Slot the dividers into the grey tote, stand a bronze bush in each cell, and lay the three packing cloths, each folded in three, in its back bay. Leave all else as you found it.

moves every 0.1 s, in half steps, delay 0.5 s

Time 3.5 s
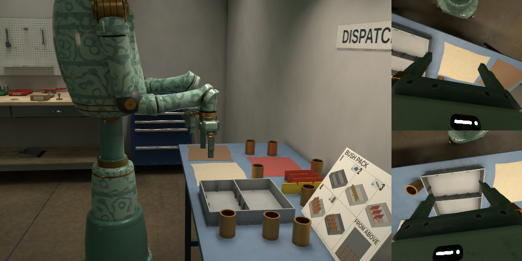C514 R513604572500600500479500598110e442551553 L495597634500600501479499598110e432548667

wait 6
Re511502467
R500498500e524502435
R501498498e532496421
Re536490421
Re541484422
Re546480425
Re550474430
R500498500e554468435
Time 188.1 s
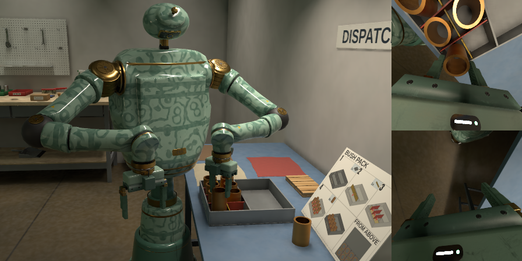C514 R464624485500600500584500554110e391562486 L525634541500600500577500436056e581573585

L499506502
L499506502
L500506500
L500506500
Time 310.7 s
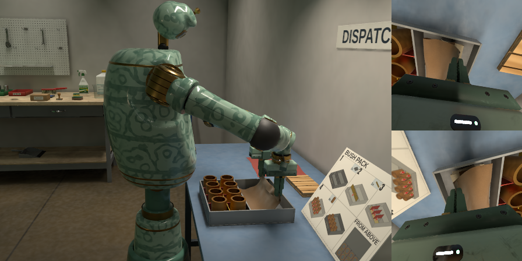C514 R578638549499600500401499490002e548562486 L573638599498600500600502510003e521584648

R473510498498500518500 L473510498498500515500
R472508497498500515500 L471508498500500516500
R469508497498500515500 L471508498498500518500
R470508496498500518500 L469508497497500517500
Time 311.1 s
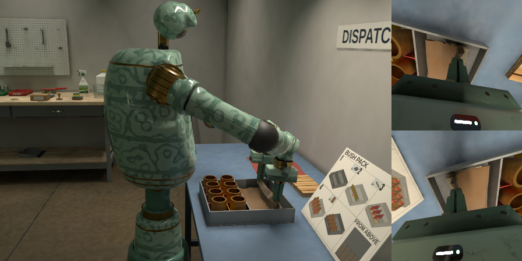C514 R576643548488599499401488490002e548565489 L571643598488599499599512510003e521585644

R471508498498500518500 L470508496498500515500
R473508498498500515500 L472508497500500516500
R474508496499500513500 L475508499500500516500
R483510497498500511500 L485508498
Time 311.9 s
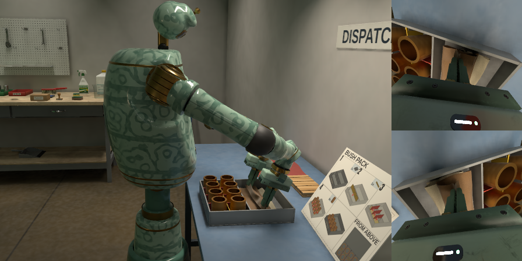C514 R565648547465593497407465490002e547569493 L560648597465594497593535510003e521586642

R509512501503500480500 L509512501503500480500e480516506
R506510501502500482500 L507510500502500482500
R504506500501500487500 L506506501501500487500
hold
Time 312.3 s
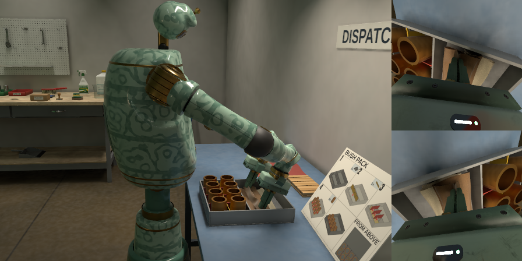C514 R564650547463593497408462490002e546570495 L558650597464593496593537510003e521587641

R502500501
L500500500
R500500500
R500500500499500497500 L498500499499500497500
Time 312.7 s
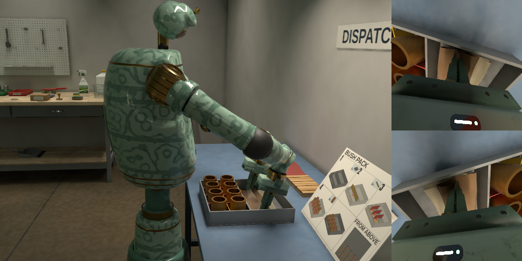C514 R565653548474597498404474490002e545571492 L560653597474597497596526510003e518589642

R500500500500500496500 L500502500501500494500
R500502500501500491500 L500502500501500491500
R500504500502500485500 L500504500501500487500
R500504500502500478500 L500506500503500480500
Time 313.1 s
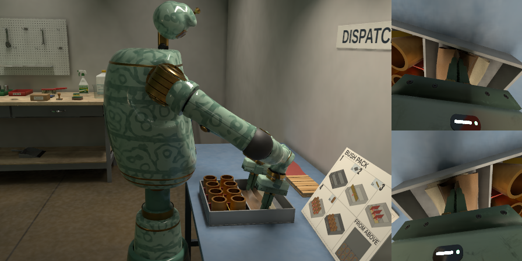C514 R566653548476597498404475490002e545571491 L560653597476597498596524510003e517590643

R500504500502500478500 L500506500502500478500
R500506500502500478500 L502506501502500478500
R502506501502500482500 L502508501502500482500
R502504501503500488500 L501508503501500487500
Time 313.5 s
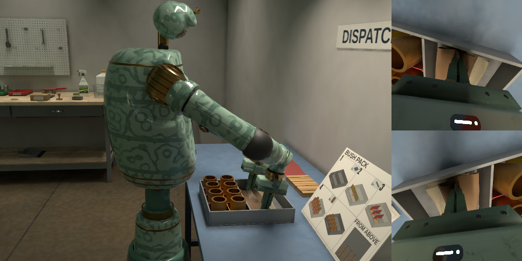C514 R566653548480598498403480490002e545571490 L561653597481598498598519510003e516590643

R500504500501500494500
hold
hold
hold
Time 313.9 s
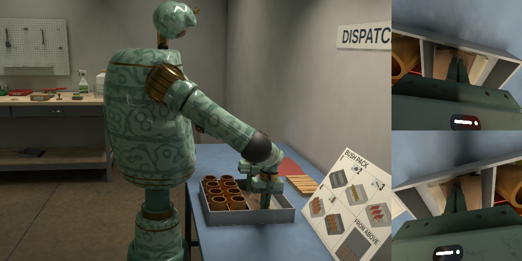C514 R566654548496600499401496490002e543572486 L561654597496600499599504510003e512592647

hold
L500504504
hold
R500502500 L500502504
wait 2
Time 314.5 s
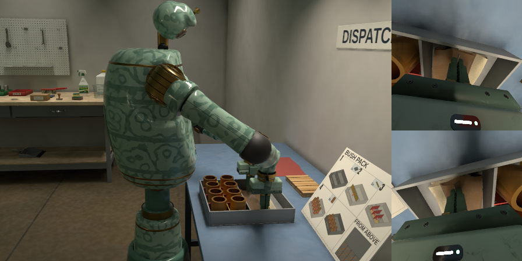C514 R566654548501600500401501490002e543572485 L561654597501600499599500510003e510593648

R500502500500500500510 L499502502503500499507
R497502501500500500507
R494502499 L496500500500500500505
R491500499500500500505 L491500499
R491500499500500500512 L491500499500500500507
R491500499 L491502499
R491500499500500500506 L493502500500500500506
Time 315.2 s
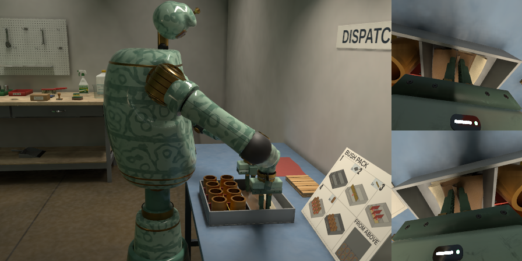C514 R566654548501600500401501490012e543572484 L561654597501600500599499510009e510593648

R493500500 L493502500
R494502499500500500507 L491500499500500500506
R492502498 L491500499
R491502499500500500506 L491502499500500500507
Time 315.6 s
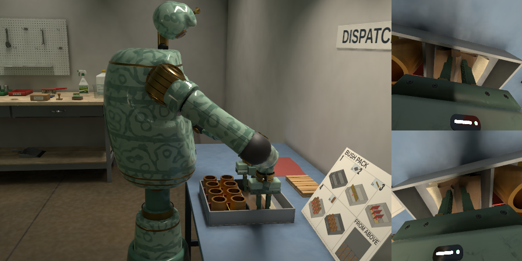C514 R565655548501600500401501490021e542572484 L560654597501600500599499510021e509593649

R493502500 L492502498
R493500500 L494500499
R494498499 L496500500
hold
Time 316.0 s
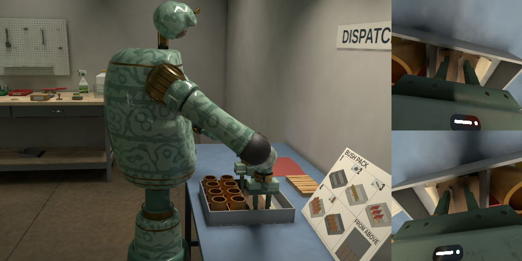C514 R563655547501600500401501490034e542573483 L558655597501600500599499510033e508594649

hold
hold
R499494502 L500494500
R499488502 L498488499
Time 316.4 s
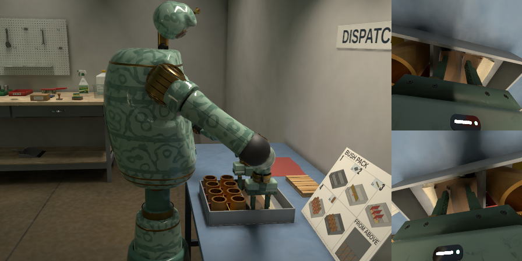C514 R562655547501600500401501489040e542573483 L557655597501600500599499510040e508594650

R500482500 L497482501499500502500
R500478500499500502496 L499478502499500502496
R503478499 L503478502
R506484501499500502491 L506482501500500500491
R511490502 L511490502
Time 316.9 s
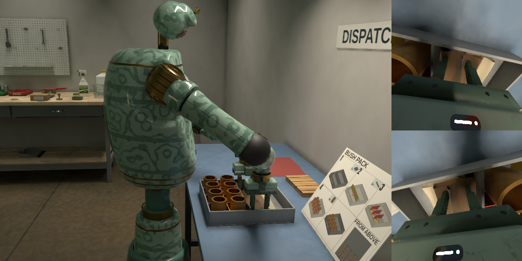C514 R562654547501600500401501490040e542573483 L557655597501600500599499510040e507594650

R513494501500500500492 L513496501499500502492
R516498500 L516498500
R515500502 L515498502
R511504502 L511504502
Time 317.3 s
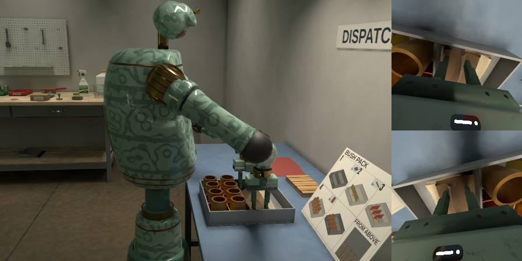C514 R562650547500600500401500490027e543571482 L557650597500600500600500510027e508593651

R504510500 L504510500
R500514500 L501514498
R500516500500500500497 L498516499501500498497
R500516500500500500497 L500516500
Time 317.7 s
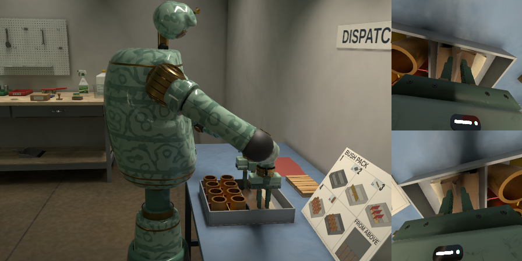C514 R565649547500600499401500490019e544570483 L560649597499600499599501510019e510592650

R500514500 L500516500
R500512500 L500512500
R498510499501500498497 L499508502
hold
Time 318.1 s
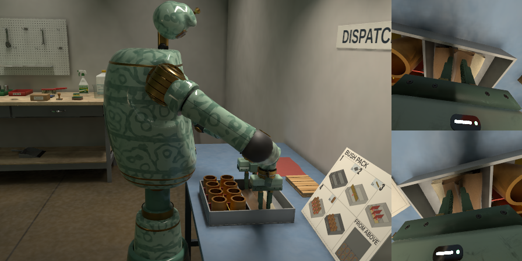C514 R566652548499600500401499490019e543571484 L561652598499600499599501510018e511592649

R500500500500500500500 L498500499
hold
hold
L500500500
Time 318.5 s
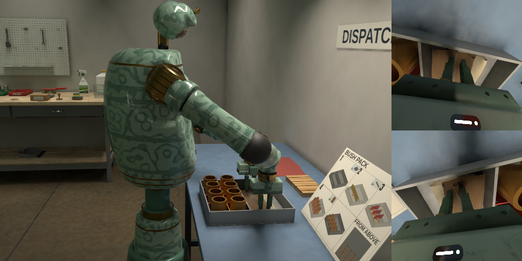C514 R566655548499600500401499490018e543572485 L561655598500600500600500510016e510593648

hold
hold
hold
hold
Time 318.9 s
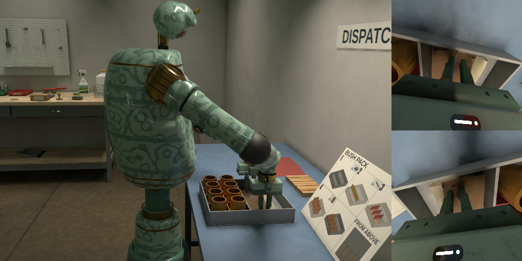C514 R566655548500600500401500490016e543573485 L561655598500600500599500510016e510593648

R498500499
R498502499 L500502500
hold
R500502500 L498502499
R500504500 L497502501
L499504502
R500502500 L500504500
R498502499500500500506 L498502499500500500506
R496502500 L496502500
